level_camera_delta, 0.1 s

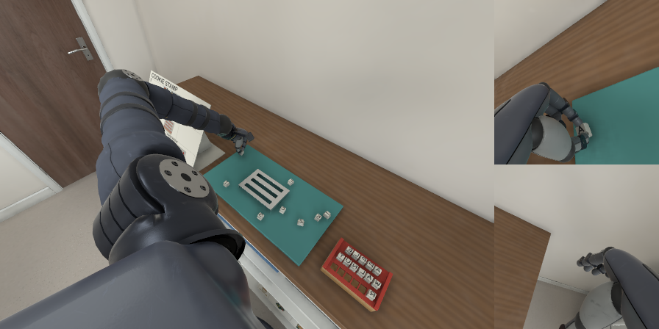R 476 181 -23, 0 100 0, 86 0 52, 96, tips 15 -12 123, 21 106 124, 4 106 125, -13 107 122, -28 104 102. L -26 616 657, 0 100 0, -47 0 -88, 3, tips 15 -34 124, 16 -59 125, 6 -44 68, -10 -41 60, -22 -41 54. Base. Head 59 47. Camera 652, 0 73 68, 100 0 0

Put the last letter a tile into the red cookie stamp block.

R500500500500500500500 L503481496502498499497t501490497i502510497m500501498r500499499l500499499 B500500500 E500500
